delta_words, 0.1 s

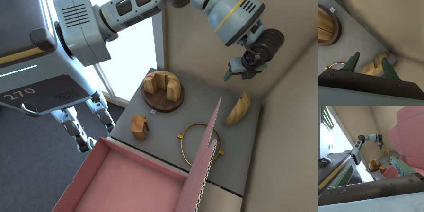R -472 273 49, 82 7 57, 55 21 -81, 110. L 276 553 444, -5 97 25, 100 3 7, 65. Base. Camera 1596, -6 86 50, 100 6 0

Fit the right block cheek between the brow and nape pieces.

R right 0 tipaway 0 L right 9 down 8 near 12 cw 7 open 2 B500500500
